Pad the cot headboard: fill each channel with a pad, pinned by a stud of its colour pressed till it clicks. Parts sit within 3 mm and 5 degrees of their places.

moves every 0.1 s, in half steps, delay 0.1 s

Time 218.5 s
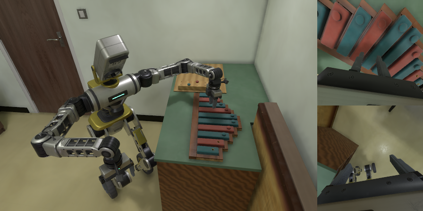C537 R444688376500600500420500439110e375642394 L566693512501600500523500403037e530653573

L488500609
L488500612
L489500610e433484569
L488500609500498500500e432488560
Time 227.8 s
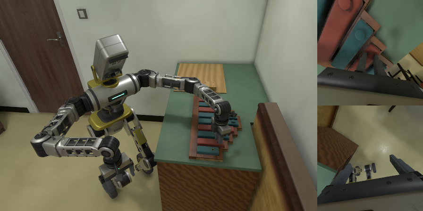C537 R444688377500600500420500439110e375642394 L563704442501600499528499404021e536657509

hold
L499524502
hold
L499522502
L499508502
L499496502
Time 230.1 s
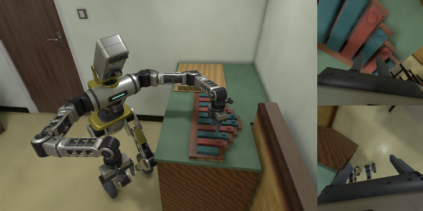C537 R444688376500600500420500439110e375642394 L560693463501600500528500404037e540654533

L482502612
L482502615
L482500615
L481502614
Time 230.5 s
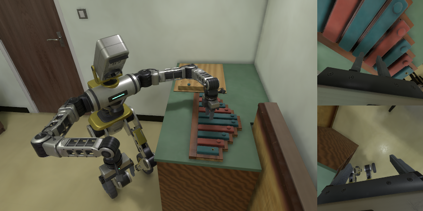C537 R444688376500600500420500439110e375642394 L556693486501600500528499404037e537654557

L482502612
L484502614
L484500614
L482500612500502500500
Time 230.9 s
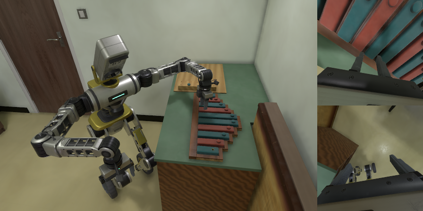C537 R444688376500600500420500439110e375642394 L552693510500600500528500404037e525652579

L482500612e423490584
L482500612e419494573
L482500612e414496566
L482500612e410494558
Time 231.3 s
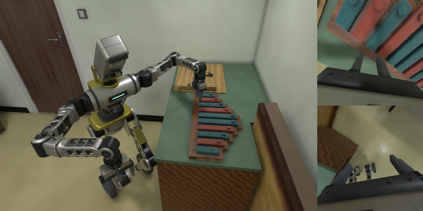C537 R444688376500600500420500439110e375643394 L549693534501600499527499404037e508650596

L482500612e410498550
L485500612e416504539
L485500612
L483500611
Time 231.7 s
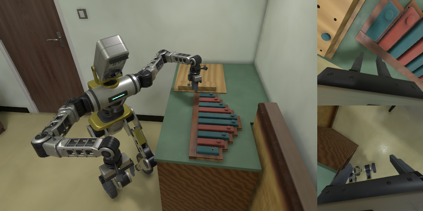C537 R444688376500600500420500439110e375642394 L545693558501600499527499404037e489650606

L483500605
L485502597e444506511
L488508581e458512507
L490512562502502501500
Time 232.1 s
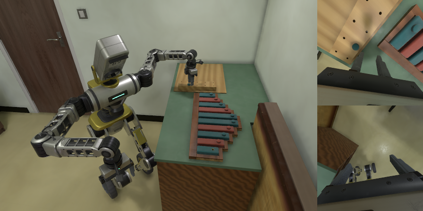C537 R444688376500600500420500439110e375642394 L542693580501600499527499404037e475651609

L494516542
L498516524
L500512510
hold
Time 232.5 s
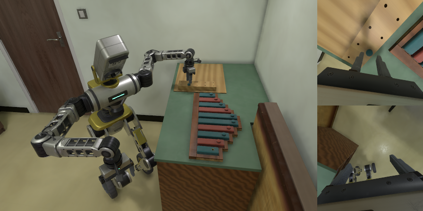C537 R444688376500600500420500439110e375642394 L541697588500600500526500403037e473652609

hold
hold
hold
L498510499
L498520499500498500500
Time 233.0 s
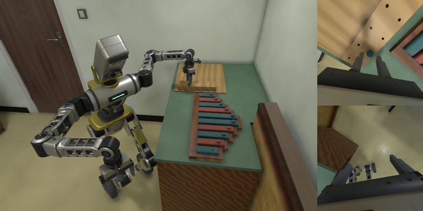C537 R444688376500600500420500439110e375642394 L541697588500600500526500403037e472652609

L498522499
L500518500
L500514500
L500510500
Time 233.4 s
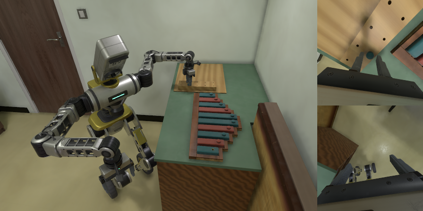C537 R444688376500600500420500439110e375642394 L541701588500600500527500404037e472653609

hold
hold
hold
L501500498500500500463
hold
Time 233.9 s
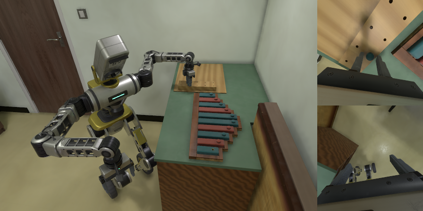C537 R444688376500600500420500439110e375642394 L541702588500600500527500404037e472653609

L500500500
hold
L500492500
L500478500
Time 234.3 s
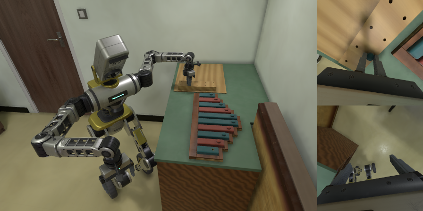C537 R444688376500600500420500439110e375642394 L541702588500600500527500404021e472653609

L500460500e503494500
L500442500e506492499
L503440481
L504452449
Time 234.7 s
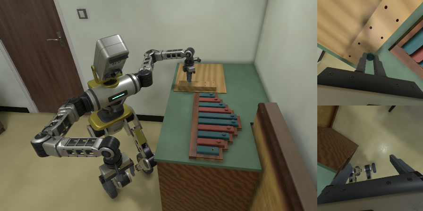C537 R444688376500600500420500439110e375642394 L541691586500600500527500404021e474650609

L506470417
L509484398e550474490
L508496390500498500500e557468485
L508500387
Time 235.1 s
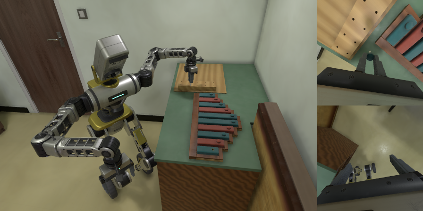C537 R444688376500600500420500439110e375642394 L542687566500600501527501404021e484645606

L508500387497498500500
L509500388
L509500388
L511500387500498500500e595514448
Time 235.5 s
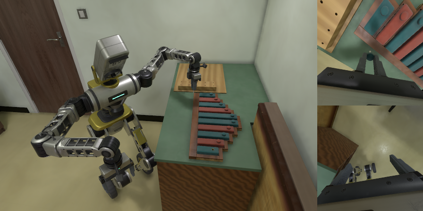C537 R444688376500600500420500439110e375642394 L544687542500600500528500404021e502644599

L509502388e596522437
L509502388e593528429
L509500388498498499500e589530415
L509500388
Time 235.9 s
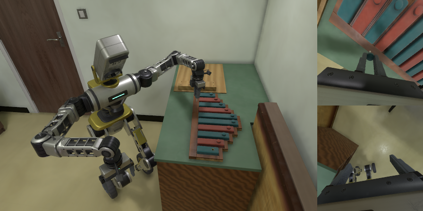C537 R444688376500600500420500439110e375642394 L546687518500600500530500405021e522649584

L509500388500498500500
L509500388500498500500
L509500386
L508500387498498499500e541518388
